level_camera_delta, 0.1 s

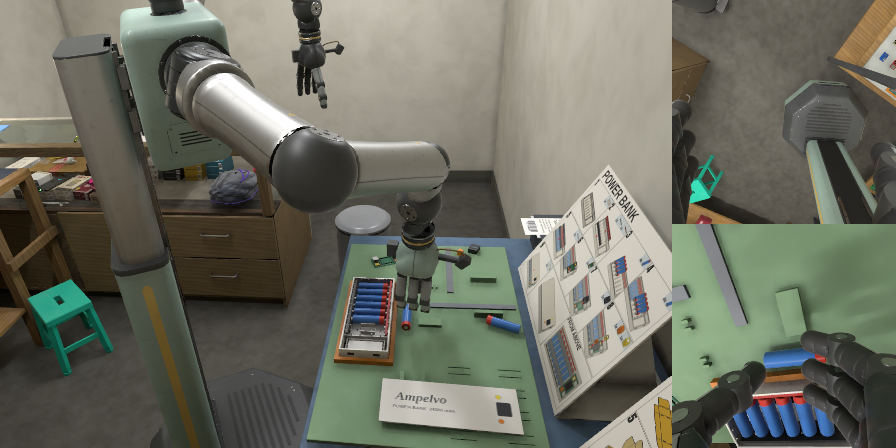R 115 657 837, 1 99 17, -31 17 -94, 26, tips 0 -22 145, 23 21 147, 0 21 147, -23 21 147. L -89 433 1478, 0 100 0, 34 0 -94, 126, tips 0 76 145, 23 -74 147, 0 -74 147, -23 -74 147. Base. Camera 735, -3 50 87, 100 7 0

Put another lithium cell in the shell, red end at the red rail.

R550499490494509501501t500500500i500500500m500500500r500500500 L500500500 B500500500
